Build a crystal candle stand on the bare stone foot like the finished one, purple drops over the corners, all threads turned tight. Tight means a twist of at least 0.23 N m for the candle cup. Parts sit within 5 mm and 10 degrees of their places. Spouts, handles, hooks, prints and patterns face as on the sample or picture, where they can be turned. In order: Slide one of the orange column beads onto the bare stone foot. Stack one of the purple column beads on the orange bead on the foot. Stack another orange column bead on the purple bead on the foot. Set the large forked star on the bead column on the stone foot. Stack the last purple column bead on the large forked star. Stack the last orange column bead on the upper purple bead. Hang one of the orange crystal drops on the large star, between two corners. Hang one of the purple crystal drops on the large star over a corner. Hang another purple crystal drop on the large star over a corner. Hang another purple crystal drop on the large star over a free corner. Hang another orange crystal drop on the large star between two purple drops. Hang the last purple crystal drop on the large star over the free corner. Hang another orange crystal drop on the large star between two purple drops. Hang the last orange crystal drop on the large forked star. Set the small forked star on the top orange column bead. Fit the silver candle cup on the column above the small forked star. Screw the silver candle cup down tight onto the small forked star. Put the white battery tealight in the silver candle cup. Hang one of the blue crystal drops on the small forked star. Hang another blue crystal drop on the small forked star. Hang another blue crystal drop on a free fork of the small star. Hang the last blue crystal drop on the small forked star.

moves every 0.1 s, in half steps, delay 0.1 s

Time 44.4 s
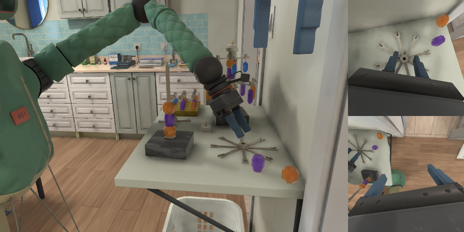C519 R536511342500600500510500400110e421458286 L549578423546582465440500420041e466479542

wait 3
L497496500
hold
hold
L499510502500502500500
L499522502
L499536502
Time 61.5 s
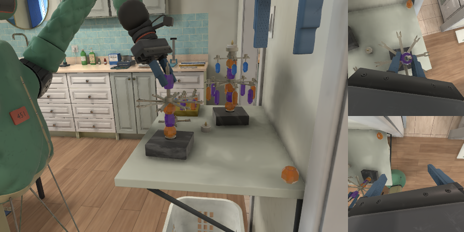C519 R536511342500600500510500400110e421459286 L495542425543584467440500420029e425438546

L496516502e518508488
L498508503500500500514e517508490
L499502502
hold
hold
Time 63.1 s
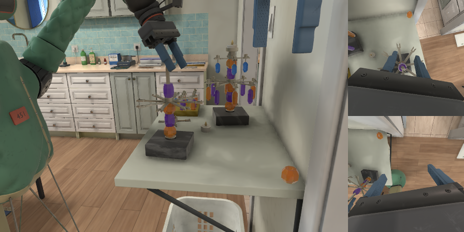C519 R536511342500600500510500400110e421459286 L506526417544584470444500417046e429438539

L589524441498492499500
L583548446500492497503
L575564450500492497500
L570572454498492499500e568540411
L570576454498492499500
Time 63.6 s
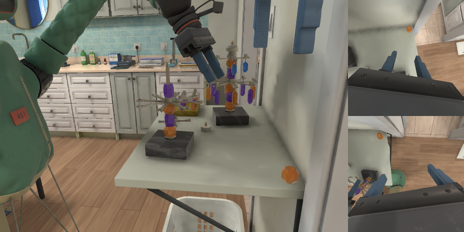C519 R536511342500600500510500400110e421459287 L528537403546584473450500414049e445444519

L571576452500494497500
L570576454500494497500
L571576455498494499500
L571576455498494499503
L570576454501494498500
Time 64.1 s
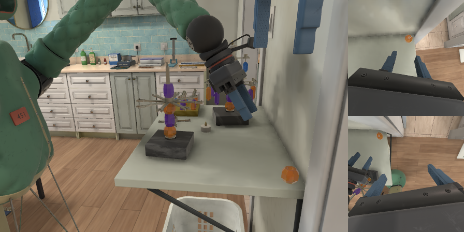C519 R536511342500600500510500400110e421458287 L547557390548584475455499411049e460458500

L568574453501494498500
L561566460e551580428
L549552469e542572444
L531532481500498497500e535560468
L516516492e530552489
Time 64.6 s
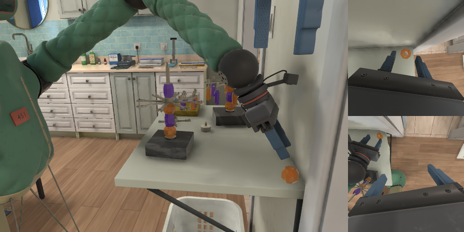C519 R536511342500600500510500400110e421458287 L562573380548585477458500409052e469471487

L506504499e526544501
L500500500498500499500e524540505
hold
hold
L499496502
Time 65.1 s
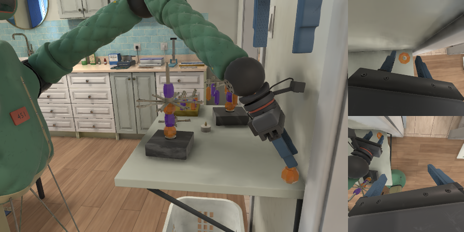C519 R536511342500600500510500400110e421458287 L565576378549584477458500409052e472476487

hold
hold
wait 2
L497504500
L499516502
L499532502
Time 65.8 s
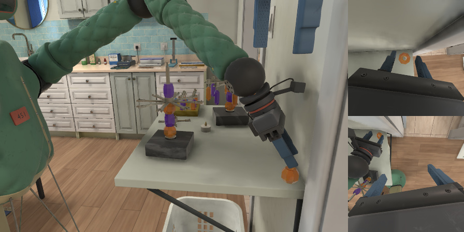C519 R536511342500600500510500400110e421458287 L565577378549584477458500409052e473477487

L499540502
L496540502e525550496
L496532502e530560509
L498520503e527554507
L498508503
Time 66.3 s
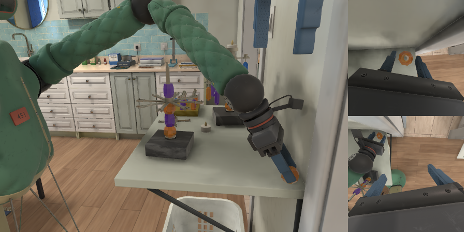C519 R536511342500600500510500400110e421458287 L565586378549584477458500409052e476483488

hold
hold
L497496500
L499498502500500500480
hold
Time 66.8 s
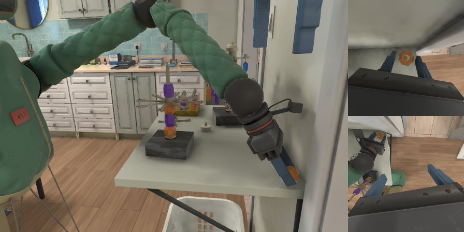C519 R536511342500600500510500400110e421458287 L565587378549584477458500409052e477485488

hold
hold
hold
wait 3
L496486502
L496470502
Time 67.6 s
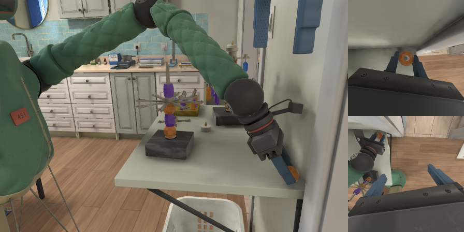C519 R536511342500600500510500400110e421458287 L565587378549584477458500409036e477485488

L490444507500502500500
L478422514500504500500
L459414527500506500500
L443414538500506500500
L433420545500506500500e470450555
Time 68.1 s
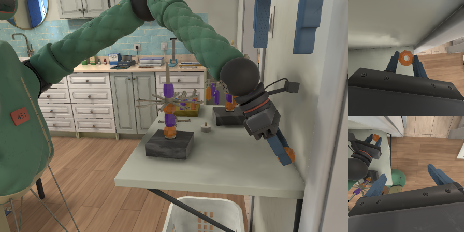C519 R536511342500600500510500400110e421458287 L560572382549584476456500410036e471474498

L428422549500506500500e466450557
L425426550500506500500e466456562
L426428548500506503500e467464563
L428426549500508503500
L428428549500508500500
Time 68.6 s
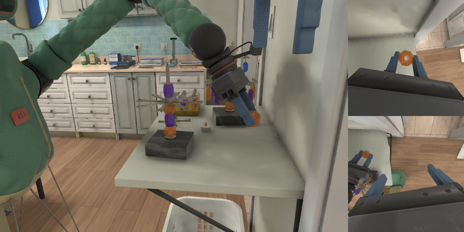C519 R536511342500600500510500400110e421458287 L542553394547584473451500413036e459459515

L425426550500506500500
L425426550500506500500
L426424548500508500500
L426426548500508500500e459480564
L426428548500506503500e457482560
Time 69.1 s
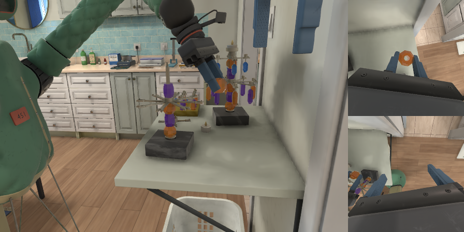C519 R536511342500600500510500400110e421458286 L523535406546583470445500416036e446450534

L426428548500506503500e456486562
L432432547502506501500
L438438542500506500500
L453454531
L468470521
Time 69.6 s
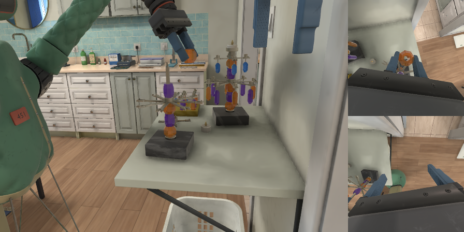C519 R536511342500600500510500400110e421459286 L507518417544584468441500419036e433446549

L472490519
L466500523500502500500
L457506529
L455506532500502500500e486504527
L466506523e492502514
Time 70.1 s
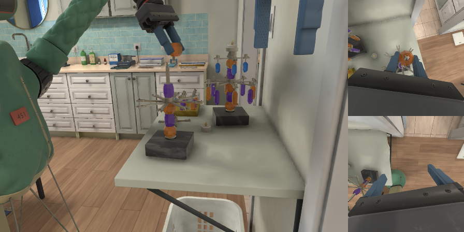C519 R536511342500600500510500400110e421459286 L498518423544584468440500420036e427445557

L482502512
L492500504
hold
hold
hold
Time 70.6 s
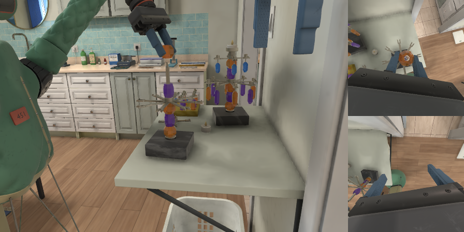C519 R536511342500600500510500400110e421459286 L495519425543584468440500420036e426445558

hold
L496504502
L496514502500502500500
L498522503
L498524503
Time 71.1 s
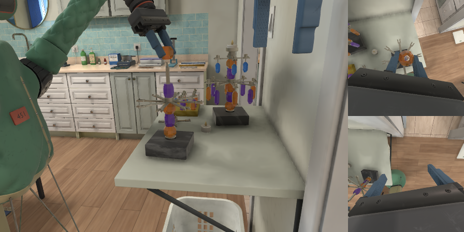C519 R536511342500600500510500400110e421459286 L495521425543584467439500420036e427446558

L498524503
L496524502
L497534500e518506488
L497544500
L497542500
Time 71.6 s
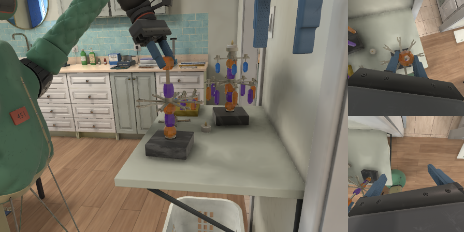C519 R536511342500600500510500400110e421459286 L495529425543584467439500420036e429447556

L498534503
L498520503
L498512503498500499514
hold
L496500502500500500500
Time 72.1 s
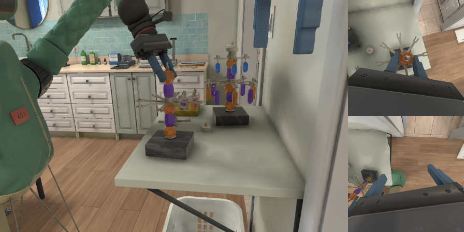C519 R536511342500600500510500400110e421459286 L495536425543584467439500420036e431448556

hold
hold
hold
L493486507
L485474511500498503497
L473458525503496507500e482498519
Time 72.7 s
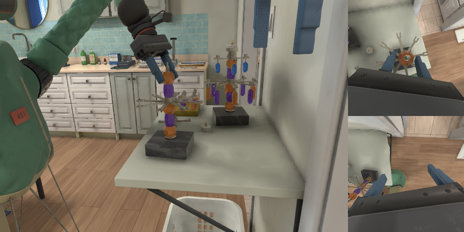C519 R536511342500600500510500400110e421459286 L495536425543584467439500421050e431448556

L463454538504496508500e473500530
L463472559505496511500e473512547
L470504577507494515495e485526556
L495528593507492517500e496540556
L518542599509492519497e508548555
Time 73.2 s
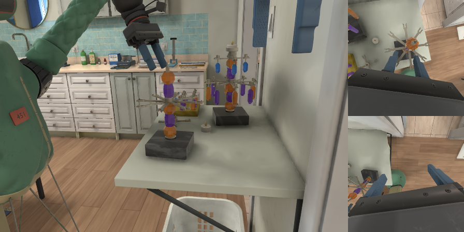C519 R535511342500600500510500400110e421459287 L487530439536589473443498418042e422451570

L535546599509492519500e515550548
L541548598512492518500e516548539
L542546596512492518500e517544532
L542548599513490519495e518544530
L542544599512490518500e517540524
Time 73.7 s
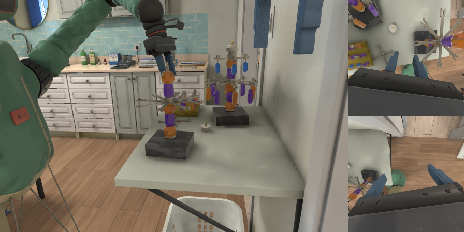C519 R536511342500600500510500400110e421459286 L496542461524595481449496414039e423460580

L542546596512490518497e518538520
L544546600512490518500e519538518
L543546597513490517500e521536515
L543544595512492514500e525552523
L541542594511492513496e528568530
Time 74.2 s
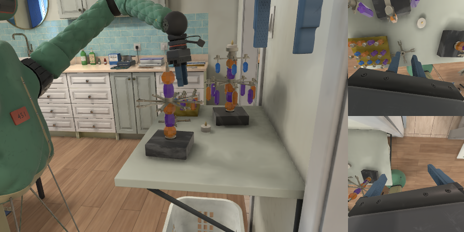C519 R536511342500600500510500400110e421459286 L508555489507600494458497409031e426472588

L535538584507494510500
L530530568507496507500
L519518543
L508508523502498501500
L503502510
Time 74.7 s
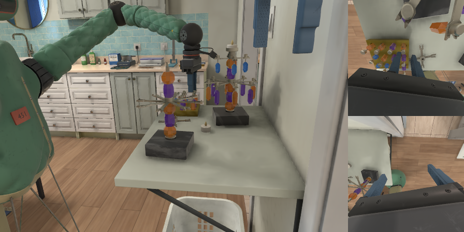C519 R536511342500600500510500400110e421459286 L516563505500600499462499408027e428480593

L501500506
hold
hold
hold
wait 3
L497498500
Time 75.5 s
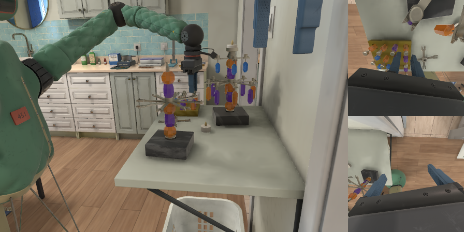C519 R536511342500600500510500400110e421459286 L517564506500600499462499407027e428481593

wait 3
L497506500502500501500
L496514502e520522500
L496522502e523538506
L496524502e519538508
L496518502e516524502
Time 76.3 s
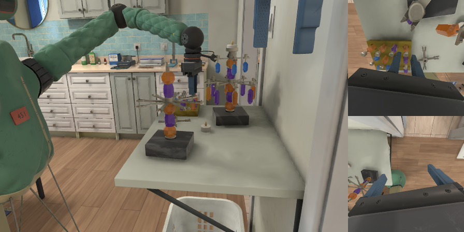C519 R536511342500600500510500400110e421459286 L517568506499600500462500407027e430486595

Le514514498
L497500500
hold
L499498502
L499496502500500500483
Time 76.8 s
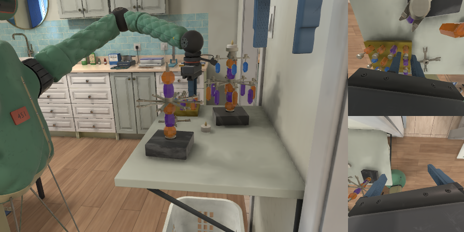C519 R536511342500600500510500400110e421459286 L516570506500600500462500407027e430487595

L499498502
hold
hold
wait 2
L497486500
L497472500
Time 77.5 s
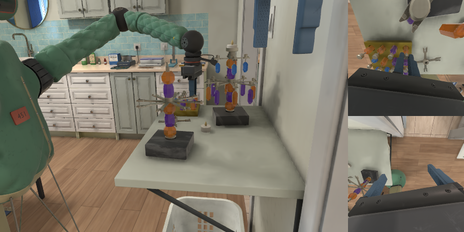C519 R536511342500600500510500400110e421459286 L516570506499600500462500407012e430487595

L497448500
L498434499e498478489
L498434482
L500444458500502500500
L504450432
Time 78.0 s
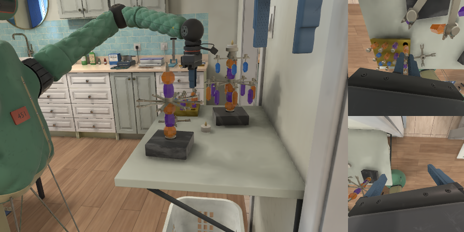C519 R535511342500600500510500400110e421459286 L516557504500600500462500407012e429481592

L507452411500502500500e548466433
L509460398e555466424
L511466395500502500500e559472417
L515480393500502500500e566482415
L516490391e566488412
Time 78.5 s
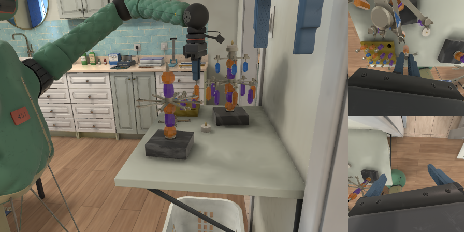C519 R536511342500600500510500400110e421459286 L519547479499600501460500408012e441472574

L520498394498502499500e567494410
L521500392498504499500e565498406
L519500391e564500403
L519500391e561504401
L516498391500502500500e555506402
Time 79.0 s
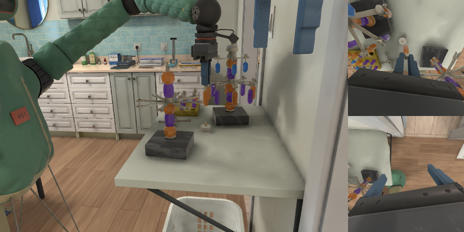C519 R536511342500600500510500400110e421459286 L524547454499600501459500409012e452470556

L508496393e548508402
L498496390498504499500e543506403
L485494391
L471490396
L457488395500502500500
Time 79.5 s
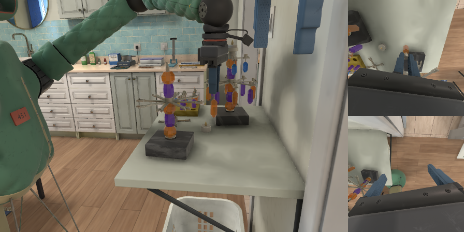C519 R536511342500600500510500400110e421459286 L526547426499600501457500410012e462468533

L447486403
L435486409500502500500e508488427
L420490423498502499500e500484438
L408496439498504499500e497484453
L400506468e494488478
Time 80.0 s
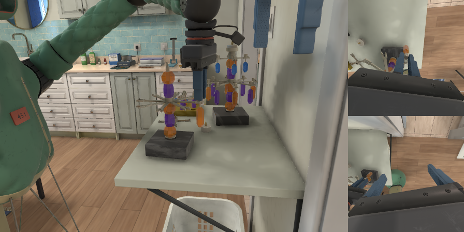C519 R536511342500600500510500400110e421458287 L509544399500600501455501411012e462462514

L398514488e492488494
L411518508e494494505
L435514515e497498508
L460508515
L479504509500502503500
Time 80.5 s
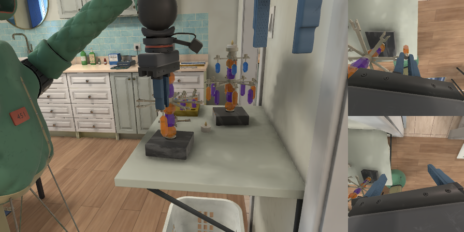C519 R536511342500600500510500400110e421458287 L490548397500600500454500411012e459458515

L490500503
hold
L496498502
hold
hold
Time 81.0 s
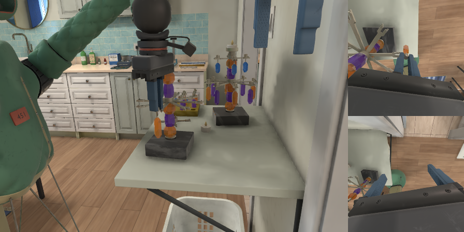C519 R536511342500600500510500400110e421458287 L487549398499600501453500412012e458458516

L498496503
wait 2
L499496509498500499500
L502496518
L503498527498500499500
L505498528
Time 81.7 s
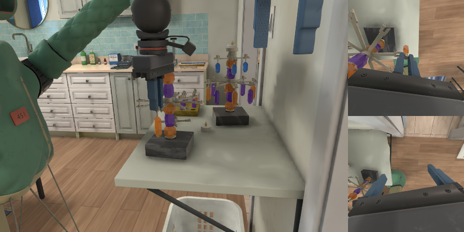C519 R536511342500600500510500400110e421458287 L487549401499600500453500412012e458458520

L504500525
L504500522
L501502516
L500504507500500500514
hold
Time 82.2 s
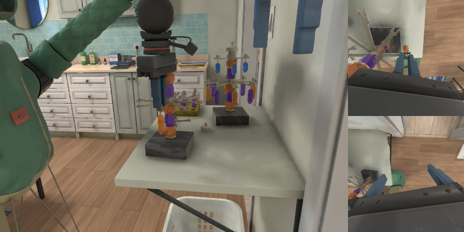C519 R536511342500600500510500400110e421459286 L489550406499600500453500412012e458459524

hold
hold
hold
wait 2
L496484502498498499500
L495470504498496499500
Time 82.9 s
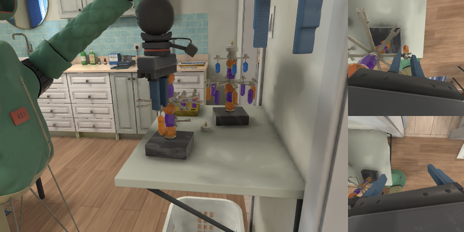C519 R536511342500600500510500400110e421459287 L489550406499600500453500412026e458459524

L486450512500492500500
L474440523500486500500e473474513
L456440545500482500500e458466534
L444452568500478500500
L453472589500472500500
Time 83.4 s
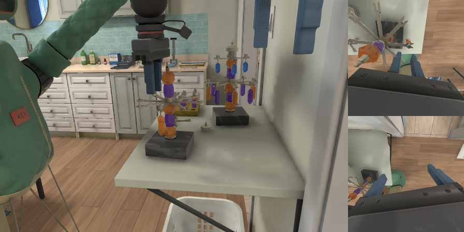C519 R536511342500600500510500400110e421459287 L482538412500600499464499407026e447451533

L474490602500468500500
L501510609500466500500
L519524607502468501500e474514570
L530532605502470501500e479518564
L533532602502470501500e480520562
